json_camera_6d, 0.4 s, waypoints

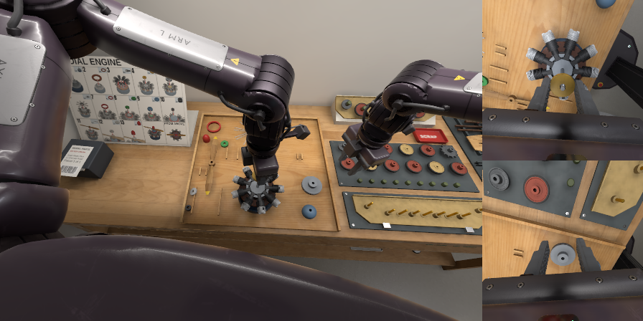R 314 12 614, 0 53 85, 29 81 -50, 40. L 49 35 553, 3 53 85, 17 83 -53, 36. Base. Head 13 58. Camera 649, 0 -53 -85
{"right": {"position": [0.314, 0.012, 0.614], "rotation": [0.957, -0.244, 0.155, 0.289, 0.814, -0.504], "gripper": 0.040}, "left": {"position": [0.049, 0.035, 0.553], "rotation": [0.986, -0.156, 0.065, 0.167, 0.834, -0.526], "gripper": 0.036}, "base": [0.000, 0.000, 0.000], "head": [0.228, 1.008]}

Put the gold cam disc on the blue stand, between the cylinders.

{"right": {"position": [0.314, 0.012, 0.614], "rotation": [0.957, -0.244, 0.155, 0.289, 0.814, -0.504], "gripper": 0.040}, "left": {"position": [0.049, 0.047, 0.571], "rotation": [0.985, -0.157, 0.065, 0.167, 0.834, -0.526], "gripper": 0.022}, "base": [0.000, 0.000, 0.000], "head": [0.227, 1.008]}
